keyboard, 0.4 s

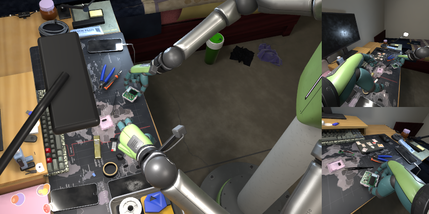R -30 1116 810, -22 91 -36, -85 1 53, 27, tips 15 19 124, 15 77 125, 6 45 63, -10 42 56, -22 42 51. L 2 888 498, 15 80 58, 83 22 -51, 68, tips 15 -5 125, 24 -89 126, 6 -88 126, -10 -41 66, -22 -39 59. Camera 1144, 6 83 55, 100 -7 0

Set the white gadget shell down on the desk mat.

R> f9 x15 L> x1
